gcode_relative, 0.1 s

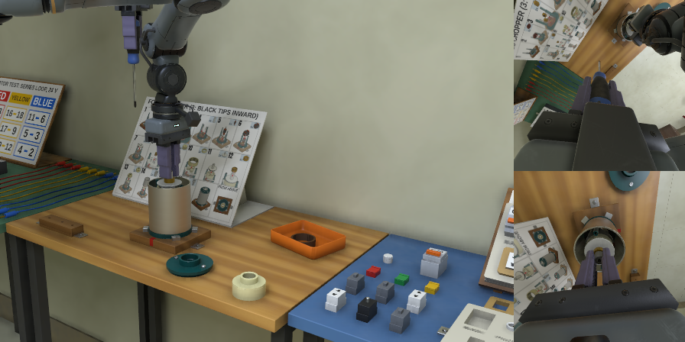R 434 -39 162, 0 0 -100, -93 -37 0, 14. L 425 116 433, 0 0 -100, -63 -77 0, 30. Base. Camera -109 -1184 514, 54 80 -27, 83 -56 1

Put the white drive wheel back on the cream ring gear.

T1 G91 G1 X0.2 Y0.0 Z-2.3 A0.0 B0.0 C0.0 S0.2
T2 G91 G1 X0.0 Y0.0 Z0.0 A0.0 B0.0 C0.0 S0.5
